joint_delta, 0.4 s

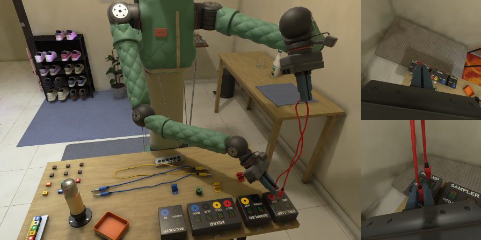R joints 41 -5 -48 68 -159 43 6, 935 300 89, 62 55 -55, 67 -74 1, 13. L joints 80 44 -61 95 -123 93 52, 943 300 490, 52 9 -85, 18 -98 0, 3. Torso joints 776. Base. Camera 1482 -157 817, -82 14 -56, 17 99 1

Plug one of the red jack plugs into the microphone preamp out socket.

R496499498487499487497487 L494501498502496494502497 B500500500
